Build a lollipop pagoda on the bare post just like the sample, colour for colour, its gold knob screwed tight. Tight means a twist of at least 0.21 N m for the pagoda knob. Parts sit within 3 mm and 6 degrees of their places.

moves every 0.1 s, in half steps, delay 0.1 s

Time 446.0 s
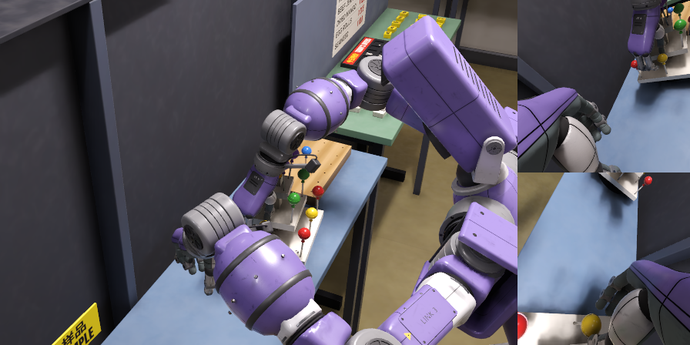C533 R503713522510594533429530436033t515523624i524571625m506571625r490540566e567656575 L478691457500600500539500408042t515482624i524425626m506425626r490459566e536671390

hold
R500500498
hold
R500500498
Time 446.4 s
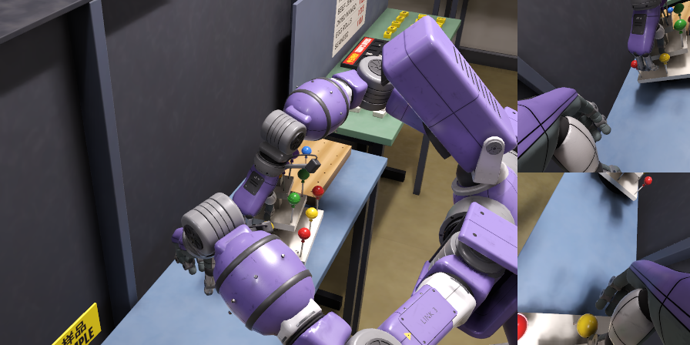C533 R503713522510594533429530436033t515523624i524571625m506571625r490540566e567656575 L478691457500600500539500408042t515482624i524425626m506425626r490459566e536671390

hold
R499498504
R499496506
R498484502
R501472492e500480490
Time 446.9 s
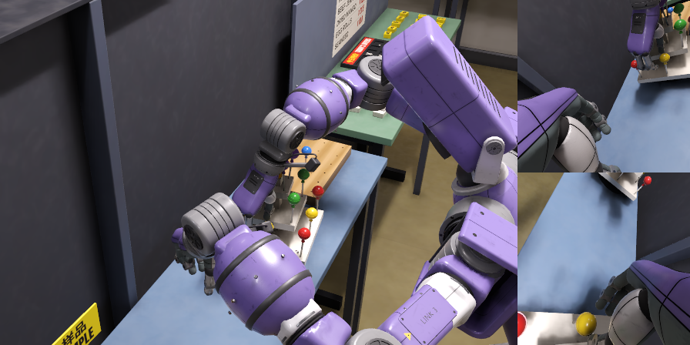C533 R503711522510594533429530436033t515523624i524570625m506571625r490540566e567656575 L478691458500600500539500408042t515482624i524425626m506425626r490459566e536671390

R514460477499496504500e507472495
R535460466495490509500e518474511
R568470460491482516500e532480535
R595486463487476520500e548486557
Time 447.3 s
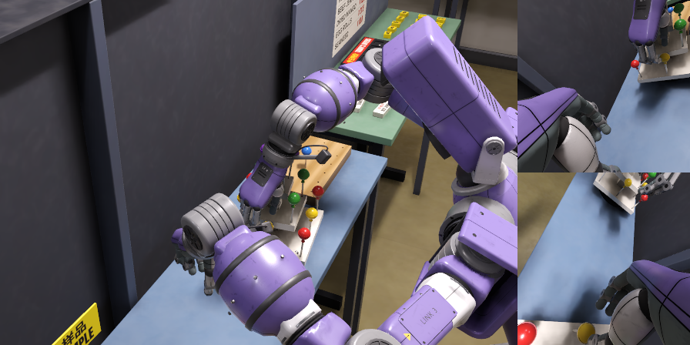C533 R510704516502595530432523431033t515523624i524571625m506571625r490540566e570650578 L478691457500600500539500408042t515482624i524425626m506425626r490459566e536671390

R607498494486472525500
R603504533488472524500
R589504572486470523500
R569502594486472523500e632556605
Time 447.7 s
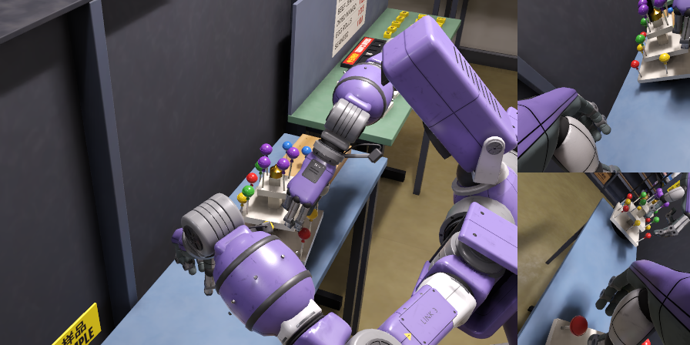C533 R530704520479596520445505417033t515523624i524571625m506571625r490540566e588654597 L478691457500600500539500408042t515482624i524425626m506425626r490459566e536671390

R542514592489478518500e622558583
R522526571494484513500e587548548
R509524541497490505500e551534528
hold
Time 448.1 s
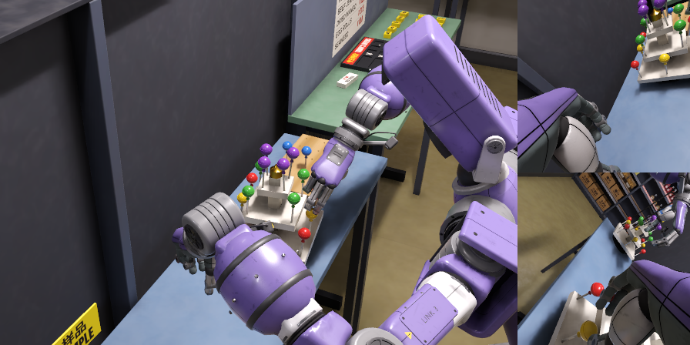C533 R536707534467594510456494411033t515523624i524571625m506571625r490540566e607664609 L478691458500600500539500408042t515482624i524425626m506425626r490459566e536671390

R498502502
hold
R498502500
R496512501
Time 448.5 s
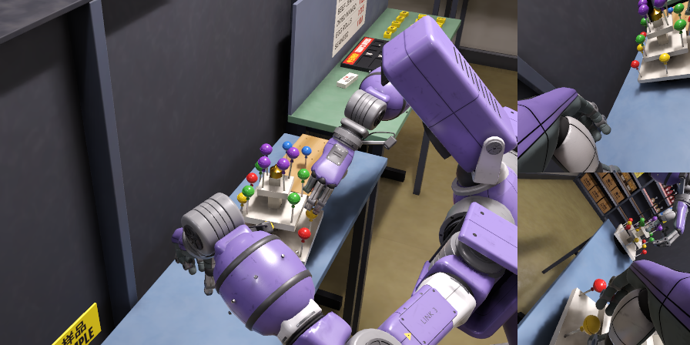C533 R535707535468594510456495410033t515523624i524571625m506571625r490540566e607664609 L478691457500600500539500408042t515482624i524425626m506425626r490459566e536671390

R492522501
R492526503
R493522505
R497512507
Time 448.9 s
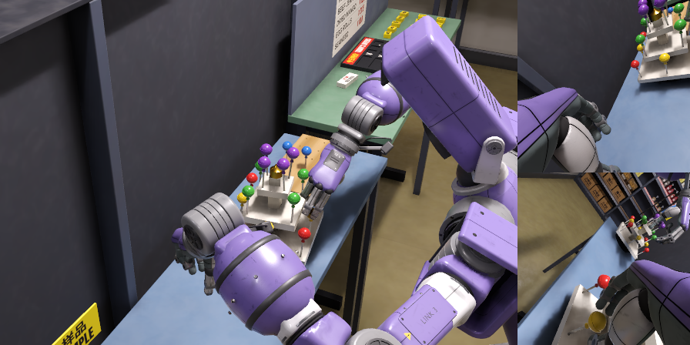C533 R534712535468594510456495410033t515523624i524571625m506571625r490540566e606667609 L478691457500600500539500408042t515482624i524425626m506425626r490459566e536671390

R501504508
R503500506
R503500504
hold
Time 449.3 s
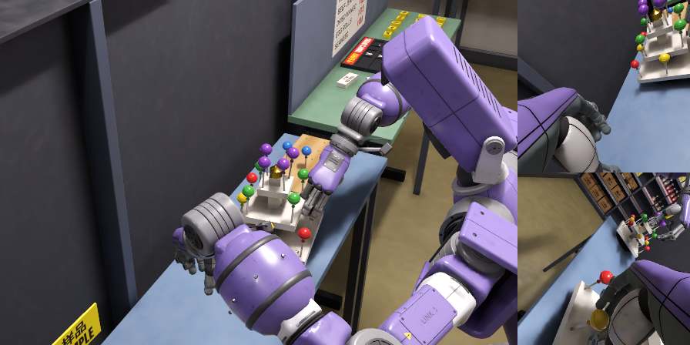C533 R534713536468594510456495411033t515523624i524571625m506571625r490540566e607667609 L478691457500600500539500408042t515482624i524425626m506425626r490459566e536671390

hold
hold
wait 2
R500498502
hold
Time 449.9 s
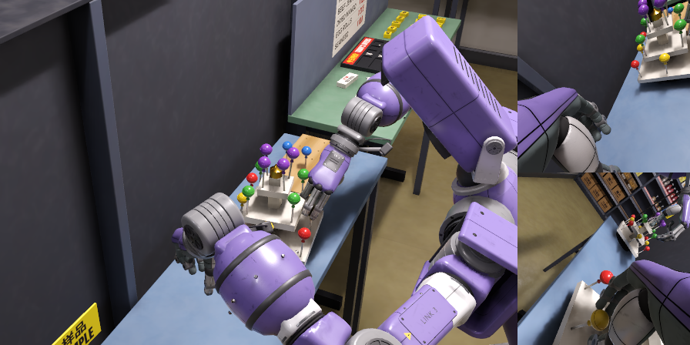C533 R534712537468594510456495410033t515523624i524571625m506571625r490540566e607667610 L478691457500600500539500408042t515482624i524425626m506425626r490459566e536671390

hold
R500500502
hold
hold
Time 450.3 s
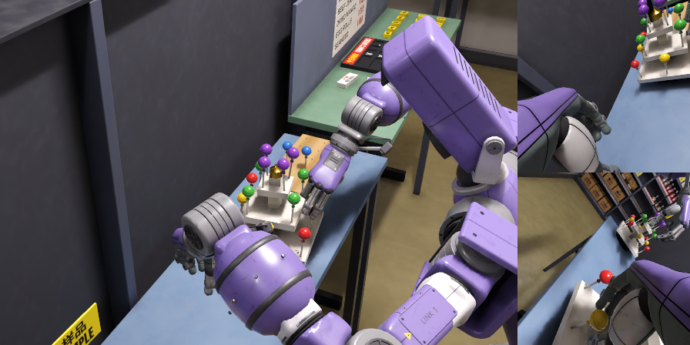C533 R534712537468594510456495410033t515523624i524571625m506571625r490540566e608667610 L478691457500600500539500408042t515482624i524425626m506425626r490459566e536671390

hold
R499498496
R499496494
R503486493500500502500
R507476493500502502500
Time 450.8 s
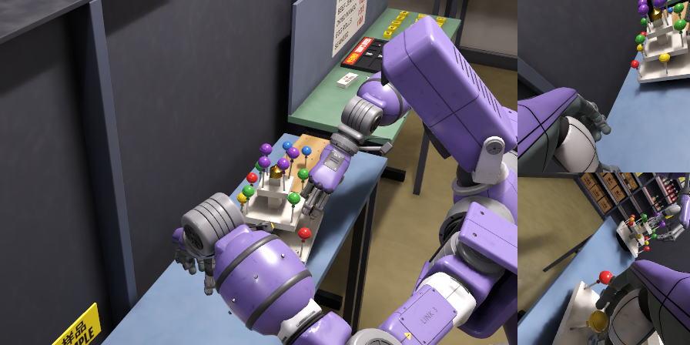C533 R534712536468594510456495411033t515523624i524571625m506571625r490540566e607667609 L478691457500600500539500408042t515482624i524425626m506425626r490459566e536671390

R506470485500510500500
R501474471500518498500
R497482460501526496500e457458475
R494488454501534496500e446454467
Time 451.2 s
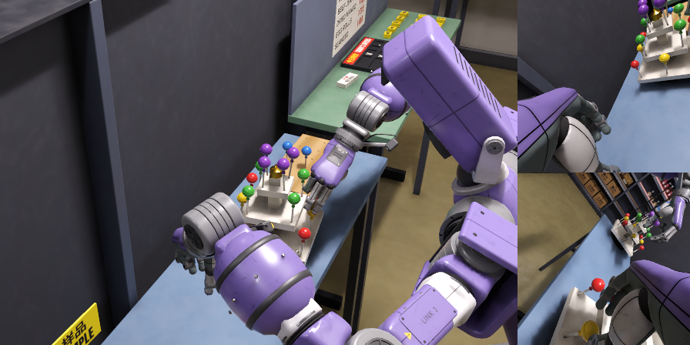C533 R535706532469594513448495415033t515523624i524571625m506571625r490540566e603661607 L478691458500600500539500408042t515482624i524425626m506425626r490459566e536671390

R489492457502536498500
R483494460502538498500
R476496466502538498500
R473496470502536498500
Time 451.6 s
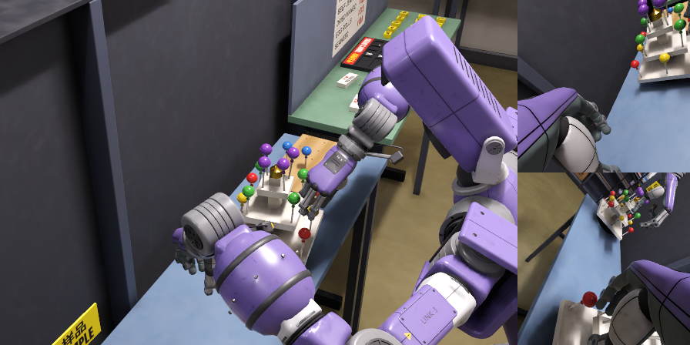C533 R533705524477595522427498431033t515523624i524571625m506571625r490540566e590654598 L478691457500600500539500408042t515482624i524425626m506425626r490459566e536671390

R471496474502536498500
R468498479502536498500
R467500485502536498500
R464498490502538498500
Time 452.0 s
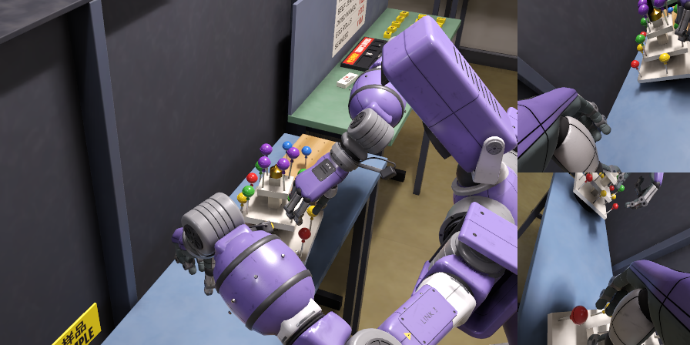C533 R527704519485595528412500453033t515523624i524571625m506571625r490540566e579650587 L478691457500600500539500408042t515482624i524425626m506425626r490459566e536671390

R462496492502536498500e465480449
R461496495502536498500e469478448
R461498497502536498500e469486450
R459498499502536498500
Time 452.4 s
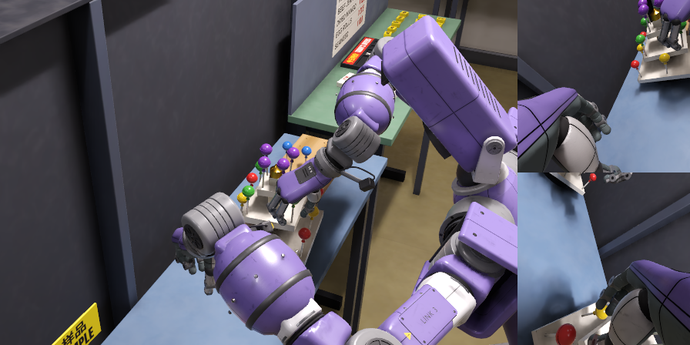C533 R519704518495595532403503477033t515523624i524571625m506571625r490540566e572646577 L478691457500600500539500408042t515482624i524425626m506425626r490459566e536671390

R456500503503536495500
R454506506503536495500
R463516506502532498500
R472524505502526500500
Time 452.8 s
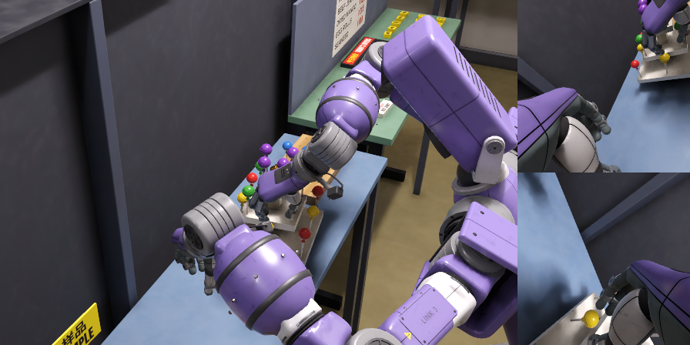C533 R510704519507594533400506504033t515523624i524571625m506571625r490540566e566647568 L478691457500600500539500408042t515482624i524425626m506425626r490459566e536671390

R484518503502516500500
hold
R500500500
hold
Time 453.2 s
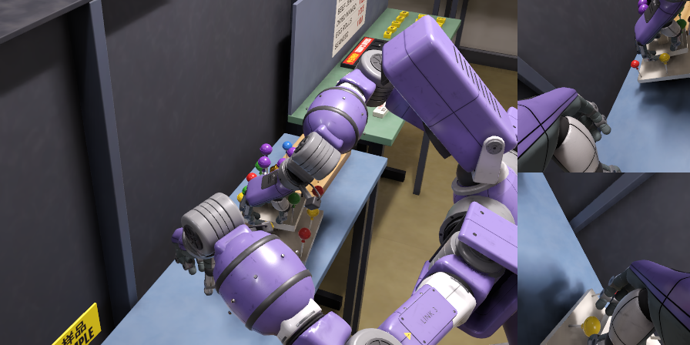C533 R508707519511594533401507513033t515523624i524571625m506571625r490540566e564649566 L478691457500600500539500408042t515482624i524425626m506425626r490459566e536671390

R500502502
R499514504
R499528508
R498532513
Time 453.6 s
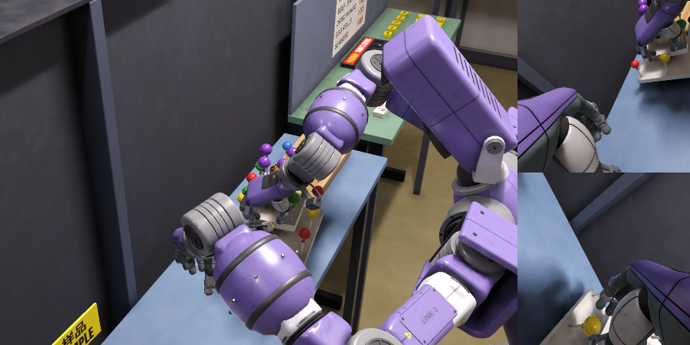C533 R508709520510594533401506513033t515523624i524571625m506571625r490540566e564650567 L478691457500600500539500408042t515482624i524425626m506425626r490459566e536671390

R496528513e499510506
R493516507e500502502
R492506503
R492500501
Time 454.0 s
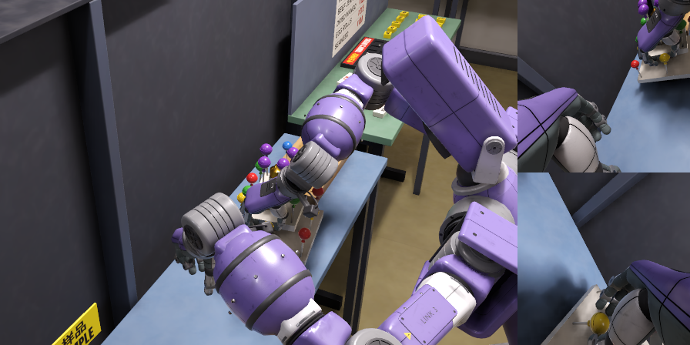C533 R507714522510594533401506513033t515523624i524571625m506571625r490540566e564651567 L478691457500600500539500408042t515482624i524425626m506425626r490459566e536671390

hold
hold
hold
hold
hold
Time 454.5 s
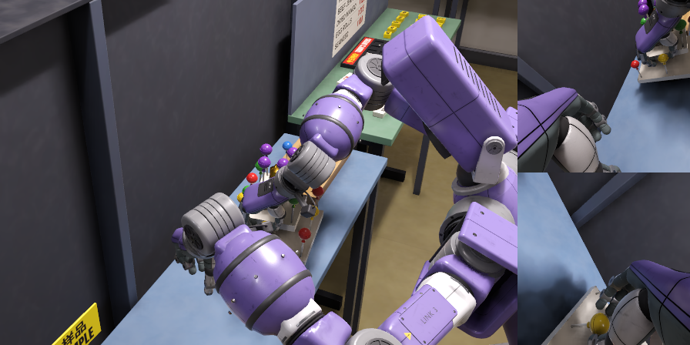C533 R506714522510594533401506513033t515523624i524571625m506571625r490540566e564651567 L478691457500600500539500408042t515482624i524425626m506425626r490459566e536671390

R496500501
R494500501
hold
R498500500
R498500500
